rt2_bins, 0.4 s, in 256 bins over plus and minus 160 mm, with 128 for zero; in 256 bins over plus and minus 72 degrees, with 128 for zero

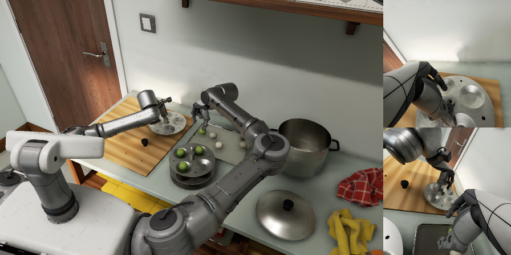R 742 -141 944, -12 9 -99, 63 77 0, 30, tips 13 19 134, 17 82 136, 7 47 80, -11 44 71. L 834 46 873, 14 -30 -94, -90 -43 0, 18, tips 16 -27 122, 18 -75 124, 7 -47 81, -11 -43 71. Base. Camera -237 -385 1768, 74 21 -64, 27 -96 -1

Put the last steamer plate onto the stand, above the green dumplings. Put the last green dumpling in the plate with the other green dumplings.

0 177 127 86 128 128 107 183 128 128 128 128 128 128 128 128 128 128 128 128 128 128 128 128 128 128 209 128 128 128 128 128 128 128 128 128 128 128 128 128 128 128
